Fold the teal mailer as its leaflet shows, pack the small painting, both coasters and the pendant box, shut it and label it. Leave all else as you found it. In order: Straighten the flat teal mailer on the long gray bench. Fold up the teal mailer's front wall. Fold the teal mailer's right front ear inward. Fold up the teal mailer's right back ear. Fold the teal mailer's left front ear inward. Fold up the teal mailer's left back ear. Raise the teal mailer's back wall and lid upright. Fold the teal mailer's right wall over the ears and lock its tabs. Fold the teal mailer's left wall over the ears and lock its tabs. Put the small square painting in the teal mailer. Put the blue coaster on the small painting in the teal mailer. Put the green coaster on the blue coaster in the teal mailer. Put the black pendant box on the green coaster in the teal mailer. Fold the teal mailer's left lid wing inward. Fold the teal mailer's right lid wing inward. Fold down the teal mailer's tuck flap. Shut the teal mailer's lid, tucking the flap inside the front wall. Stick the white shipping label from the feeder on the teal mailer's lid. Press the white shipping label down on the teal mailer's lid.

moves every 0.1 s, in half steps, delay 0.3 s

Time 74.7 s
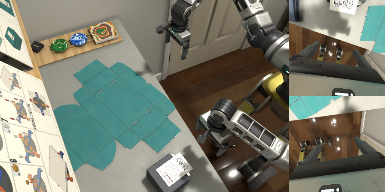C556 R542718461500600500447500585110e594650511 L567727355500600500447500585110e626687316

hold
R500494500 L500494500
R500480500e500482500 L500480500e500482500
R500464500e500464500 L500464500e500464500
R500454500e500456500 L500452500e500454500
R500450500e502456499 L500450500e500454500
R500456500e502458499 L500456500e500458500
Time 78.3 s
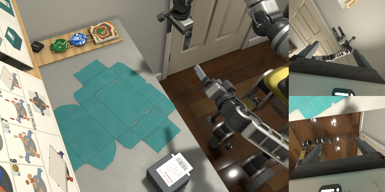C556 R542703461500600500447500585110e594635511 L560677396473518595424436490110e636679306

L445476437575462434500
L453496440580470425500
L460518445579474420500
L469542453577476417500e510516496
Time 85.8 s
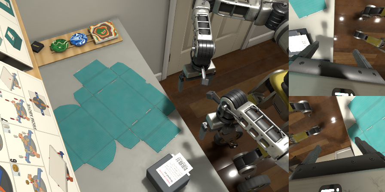C556 R558720415500600500403500475110e567669483 L572720361500600500597500525110e620669303

B500500420
B500500419
R501500502 B500500420
B500500422
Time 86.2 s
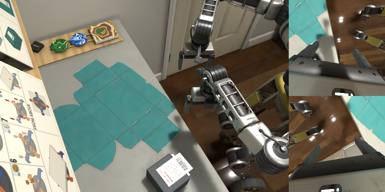C556 R562720441500600500400500499110e586669505 L562720386500600500600500502110e595669318

R500500500 B500500425
B500500429
B500500434
B500500440
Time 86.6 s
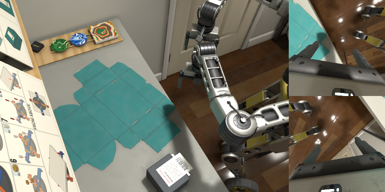C556 R571720466500600500403500523110e611669522 L559720412500600500597500477110e573669338

B500500446
R499500498 L499500498 B500500452
B500500459
B500500468
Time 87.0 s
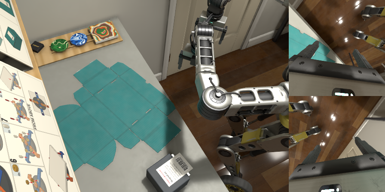C556 R583720483500600500409500542110e634669531 L560720433500600500591500459110e560669359

B500500477
L500500497 B500500485
R499500498
B505500499
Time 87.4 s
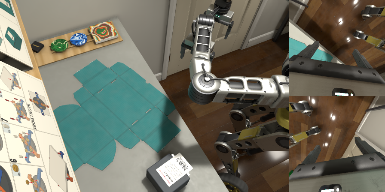C556 R591720493500600500415500552110e649669534 L563720446500600500586500448110e553669373

B515500500
B526500500
B537500500
B546500500
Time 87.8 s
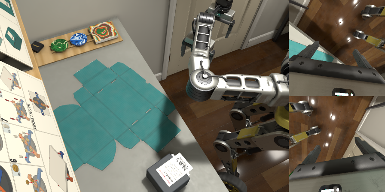C556 R592720494500600500416500554110e652669535 L563720448500600500585500447110e552669376

B554500500
B559500500
B563500500
B565500500
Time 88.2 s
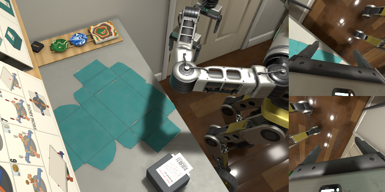C556 R577720504500600500416500553110e639669543 L548720457500600500585500447110e539669384

B565500500
B563500500
B559500500
B553500500
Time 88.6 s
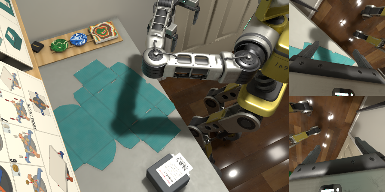C556 R553720519500600500416500553110e616669558 L524720472500600500585500447110e516669399

B546500500
B537500500
B526500500
B515500500
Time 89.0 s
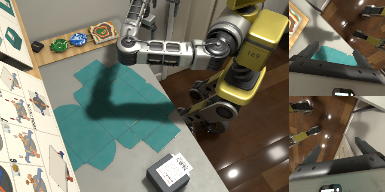C556 R532720532500600500416500553110e593669572 L502720486500600500585500447110e493669413

B506500501
B501500506
B502500515
B505500525
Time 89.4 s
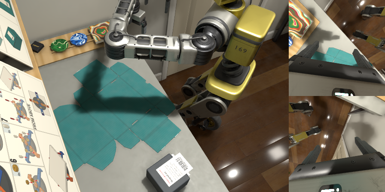C556 R523720538500600500415500553110e583669578 L494720491500600500585500447110e483669420

R497500500 B507500534
R499500498 L499500498 B508500543
L500500497 B510500551
R499500498500498500500 B512501558
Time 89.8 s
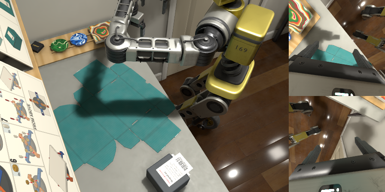C556 R518720534500600500413500549110e577669578 L491720486500600500587500451110e484669416

B513501565
L499500498 B513501570
B514501574
B514501577
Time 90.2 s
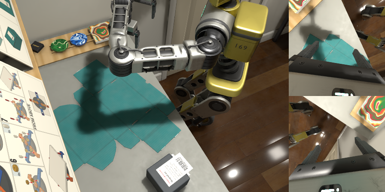C556 R502720522500600500406500533110e555669575 L484720470500600500594500466110e488669400

R499500498 B515501579
B515501580
B515501579
B515501578
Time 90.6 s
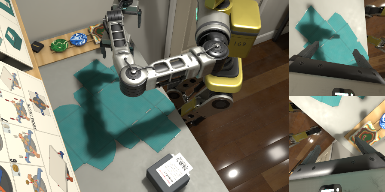C556 R484720501500600500401500510110e524669565 L479720446500600500599500489110e498669380

B514501575
B513501571
B512501566
B511501560
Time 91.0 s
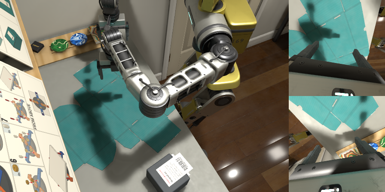C556 R471720475500600500401500486110e494669547 L479720421500600500599500513110e514669361

B510500553
R501500502 B509500546
B507500538
B506500529
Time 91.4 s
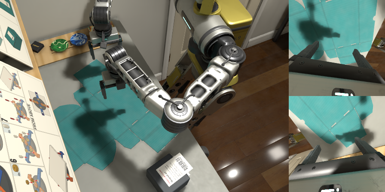C556 R466720452500600500406500467110e473669526 L484720400500600500595500532110e531669348

B504500519
R500500503 L498500501 B502500509
R500500503
L500500503
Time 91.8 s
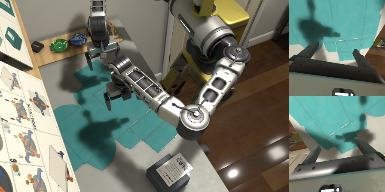C556 R465720440500600500410500457110e463669513 L488720390500600500591500542110e542669343

hold
R500500500500502500500
hold
hold
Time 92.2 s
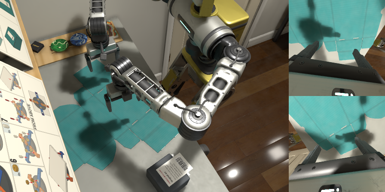C556 R465720439500600500410500456110e462669511 L488720390500600500590500543110e543669342

R489532509500490500460 L530530501500490500460
R478564517500480500460 L558560500500482500460
R475576520500478500460 L570570498500478500460
R475574520500478500460 L568568499500478500460
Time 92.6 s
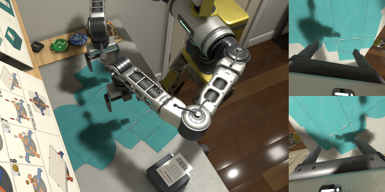C556 R464720439500600500410500456108e462669511 L489720390500600500590500544110e543669342

R477576520500478500460 L567572500500478500460
R480576517500478500462 L561574500502478499460
R486578512498478501500e504526505 L545582500502478499500
R491576505498480501500 L528584499500478500500
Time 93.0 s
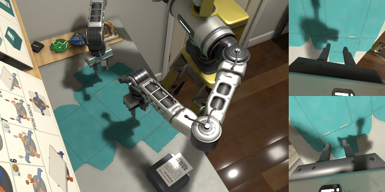C556 R459737444500600500419500442029e462677515 L504736390500600500581501558030e552676337

R497556503500488500500 L514564501e505526503
R500536500 L503538500500496500500e497508503
R500520500 L500520500e497506503
R500514500 L496514498500502500500
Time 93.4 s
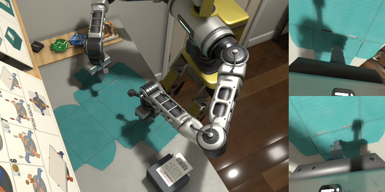C556 R456754446500600500429500430000e463683516 L513754389500600500571500570000e559684335

R500516503500508500500 L484514490502508499500
R501516507500516500500 L468514478500516500500
R503516513502524499500 L444514464498522501500
R506516516503528497500 L432514458498528501500
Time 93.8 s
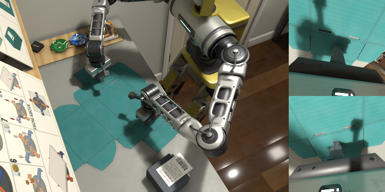C556 R456756446500600500429499430000e464685516 L513756390500600500571500570000e558686336

R507516518502530496500 L428514457500530503500
R510516515500530497500 L428514460500530503500
R509516511503528497500 L439514466500526500500
R509516508503522497500 L451514474500520500500
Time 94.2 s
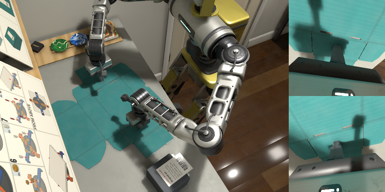C556 R457756448499600499418499443000e464686518 L503756383501600500583499556000e556685337

L469514482500512503500
hold
R504516505502502496500
L493514495
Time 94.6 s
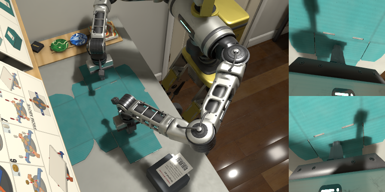C556 R458756449498600499409498458000e465686520 L492756378501600500591499542000e550684339

R504514505
R503508503 L497508497
R506498500 L498498501501500502540
R520472499502500499500 L485472510511498506540e506486495
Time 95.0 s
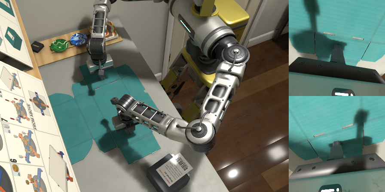C556 R458756449499600499409499459000e465686520 L491756377500600500591500541000e550684339

R540448494500498500500 L467446520523496512540
R566458490500496500500 L445452532527496513540
R585486487 L428478539529496515540
R592500486502498499500 L417492545529494515532
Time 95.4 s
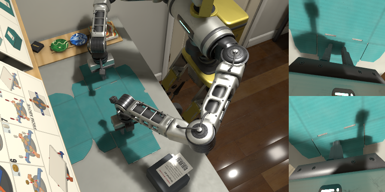C556 R461752449500600500409500459000e464685520 L489752379497600506591500542040e551683339

R594500487500496500500e495504467 L419496544527494513500
R596500488 L435516535519496510500
R594500487500498500500 L453538525508498506500
R594500487500496497500 L474540512503500503500
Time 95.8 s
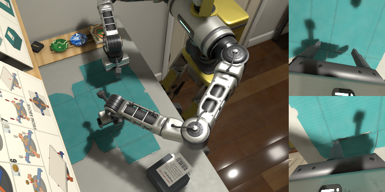C556 R479749446500600500410500456000e464685517 L473747388486595527589500546101e547685341

R592502486 L493530504
R580522489500498500500 L500522500
R562540491 L502520499e498502501
R531540497 L500522500
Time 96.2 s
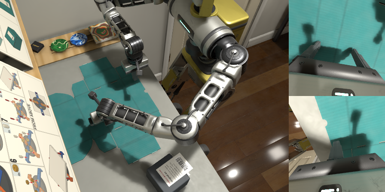C556 R500748443500600500411500454000e463688507 L465754392483593533589500547101e540691347

R505532496 L502532499
R488518492 L502534499
R481506490
R483502493
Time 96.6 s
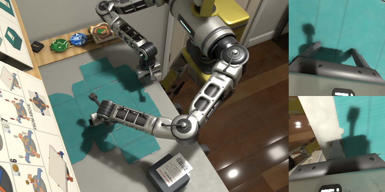C556 R511755442499600500411499454000e465694498 L465755392482592534588500547101e540691348

R490500495
R492494497
R490486495500500500500
R489478494
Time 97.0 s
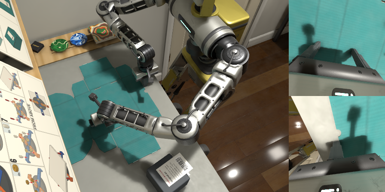C556 R509757441500600500411500453000e466695498 L465755392482592534588500547101e540691348

R486472493
R481466490
R477460486
R471458482
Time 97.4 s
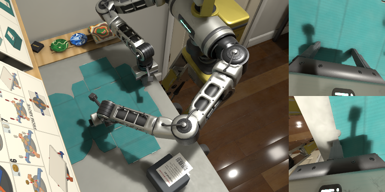C556 R508754441501600501412501453000e465694498 L465755392482592534588500547101e540691348

R465458478
R455462473
R448470471
R443482468
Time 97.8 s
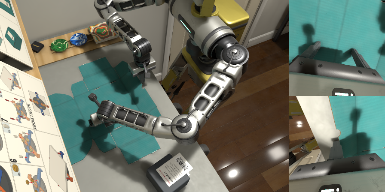C556 R505745439501600501412501453000e464689498 L464755392482592534588500547100e540691348

R439492466e499484496
R437506464e499488496
R440514467
R445522471
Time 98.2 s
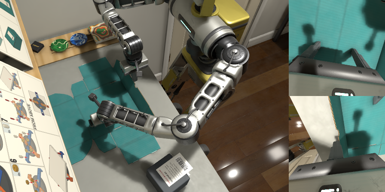C556 R496738434501600501412501453000e463684498 L464755392482592534588500547100e540691348

R452532475
R463536482
R473534487
R482530492
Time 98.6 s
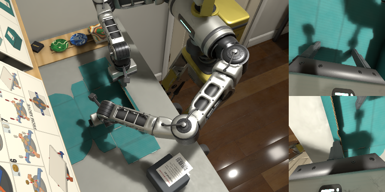C556 R484741428500600500411500453000e463683497 L464755392482592534588500547100e540691348

R489524496
R507500505
R527474516
R549466529
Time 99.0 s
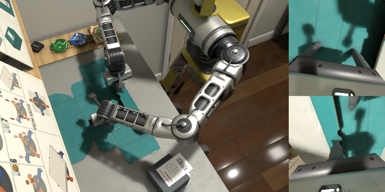C556 R480746425500600500412500453000e463685495 L464755392482592534588500547100e540691348

R561472534
R568490536
R564506534
R541508523e500500500
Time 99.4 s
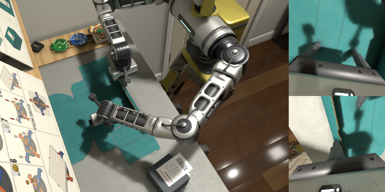C556 R487740430500600500411499453000e463684497 L464755392482592534588500547100e540691348

R512504508e498496501
hold
hold
hold
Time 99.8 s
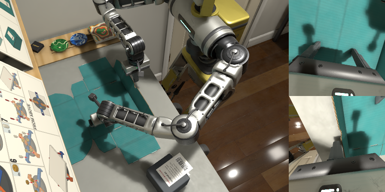C556 R499740435499600500411499454000e463684498 L464755392482592534588500547100e540691348

hold
R496502498
R495504497
hold
hold
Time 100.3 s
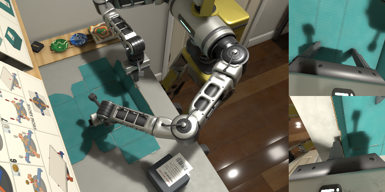C556 R499740436500600500411500453000e463684498 L464755392482592534588500547100e540691348

hold
R492516533490500495500
R487530567482500489500
R483534581478500487500
R479532579478498487500
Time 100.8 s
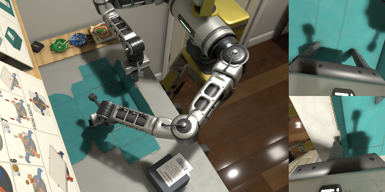C556 R498741435500600500411500454000e463684498 L464755392482592534588500547100e540691348

R472528577478498487500
R466522577478500487500
R463520577480500489500
R461518571481500490500
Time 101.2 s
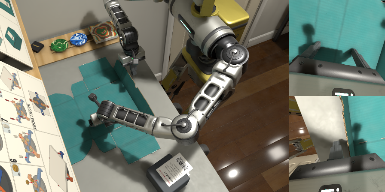C556 R495747451508598485412500453000e467688528 L464755392482592534588500547100e540691348

R465516539488500492500
R464512502
R439508482500500500500
R411504474e470502465
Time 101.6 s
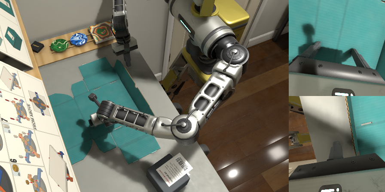C556 R488751468516594469412500453000e482683555 L464755392482592534588500547100e540691348

R412500457
R431498438
R455500427
R475500426
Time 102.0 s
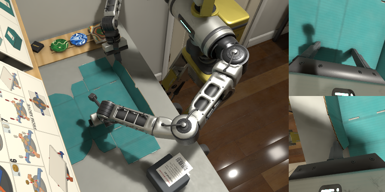C556 R475753466518593467412500453000e480683552 L464755392482592534588500547100e540691348

R498500428
R512502431
R525504441e482506452
R536506453e487504464
